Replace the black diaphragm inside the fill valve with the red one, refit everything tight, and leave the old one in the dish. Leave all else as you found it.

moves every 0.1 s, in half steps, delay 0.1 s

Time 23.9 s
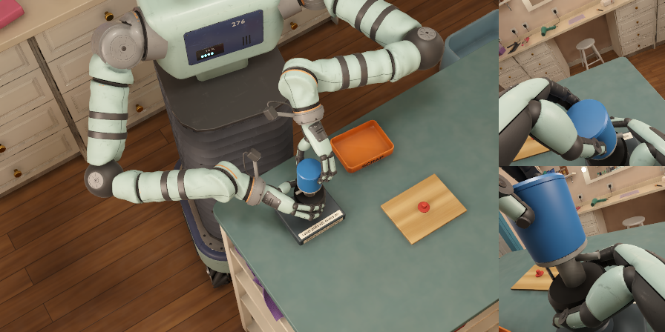C558 R512869459579542545549500413063t513503604i517577605m503579605e394863472 L512843459474593473428500569047t512490605i514431605m503431605e574813516

L500476504
R498496499500498500500 L497474501
L497468501
L499458502
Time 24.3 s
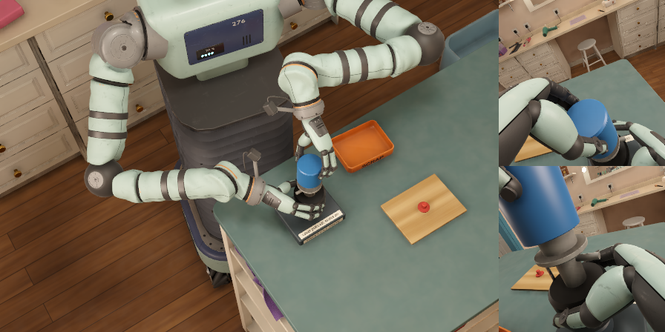C558 R512869459579542545550500413063t513503604i517577605m503579605e394863472 L512839459474593473427500568046t514490605i513431605m502432605e573809516

L509450493
L527440477500498500500t502451479i504535489e504486506
L550454461497494501500
L570486445497492501500
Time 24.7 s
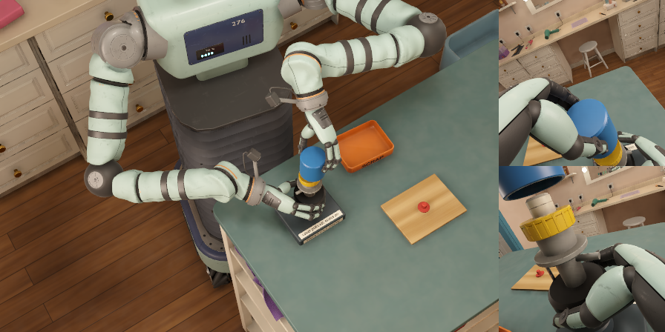C558 R512869459579542545550500413063t513503604i517577605m503579605e394863472 L515828457474593473427500568046t514490605i515431605m502432605e574804517

L576520441497492501500
L572546444496492500500t509452479i495533489m499520494
L562568453495492502500
L550584461495492502500t513452480m498521494
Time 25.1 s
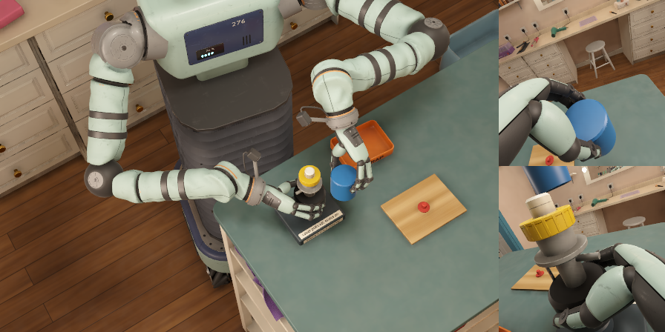C558 R512869459579542545550500413063t513503604i517577605m503579605e394863472 L531831444475592470423500564046t505489604i522432606m505430605e577812520

L543594466496492500500
L540596467497492501500
L540594469497492501500t510451479m501519494
L540594469496492500500
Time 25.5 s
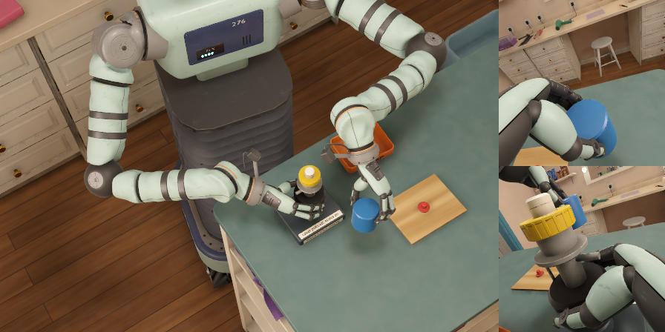C558 R512869459579542545550500413063t513503604i517577605m503579605e394863472 L541851436475591467419499559046t511491604i518432605m502432605e577826523

L535590474496494500500
L523580482497494501500
L513562490497494501500
L503542497
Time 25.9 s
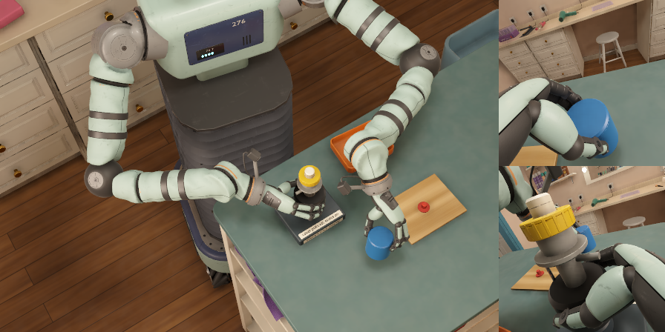C558 R512869459579542545550500413063t513503604i517577605m503579605e394863472 L549870430476590464416500555046t514491605i517432605m503433605e575837524

L500522500
L497508501
hold
hold
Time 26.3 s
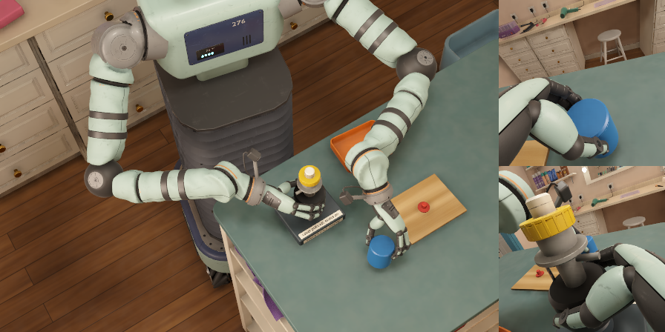C558 R512869459579542545550500413063t513503604i517577605m503579605e394863472 L550877429476590463416500554046t515491605i517432605m503433605e574840525

hold
Lt503450478m501517495
hold
L496496500
hold
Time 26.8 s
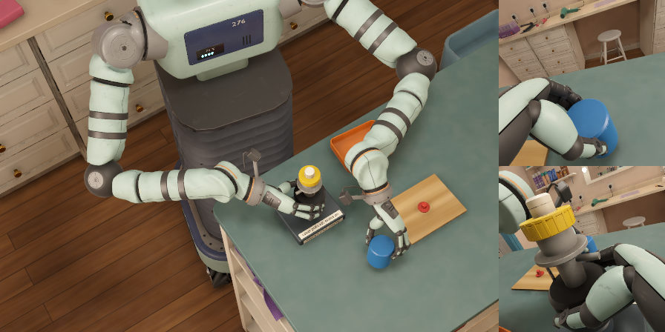C558 R512869459579542545550500413063t513503604i517577605m503579605e394863472 L550877429476590463416500554046t513491605i517432605m503432605e574840525

hold
hold
L498504499503500499500
L496510498508500497500
L496512498511500494500
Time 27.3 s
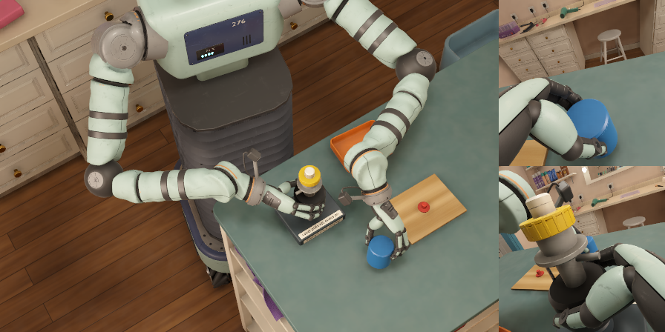C558 R512869459579542545550500413063t513503604i517577605m503579605e394863472 L550877429476590463416500554046t512491605i517432605m503432605e574840524

L497516497511500494500t503460488i500526494m501514497
L496516498507500494500t501486498i500509499m500505499
L498510499503500497500t500501500i500499500m500499500
L497504501t500501500i499499500
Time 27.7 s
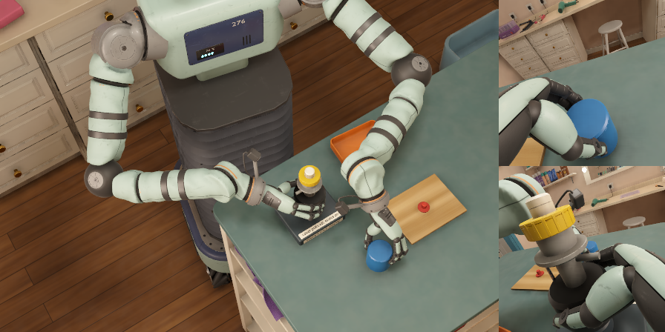C558 R512869459579542545550500413063t513503604i517577605m503579605e394863472 L549882428480593470416499554047t512491605i518431606m503432605e571841521

L497500501t500501500i499498500m500498500
Lt500501500i500498500m500498500
Lt501504499i500494500m500494500
Lt501509499i500490500m500490500
